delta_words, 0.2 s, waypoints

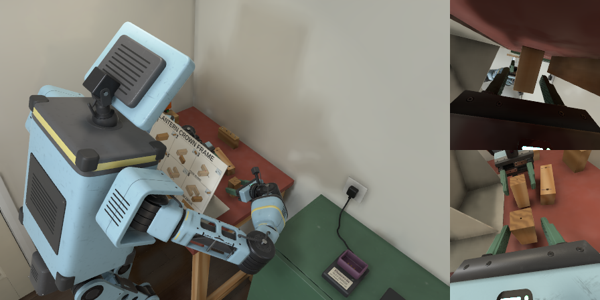R 125 1023 975, -58 50 64, 74 0 67, 64. L 39 1017 1070, 65 26 -72, 74 1 67, 64. Base. Camera 1072, 5 65 76, 100 -8 0

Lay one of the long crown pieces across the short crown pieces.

R right 0 L left 13 up 32 away 15 cw 1
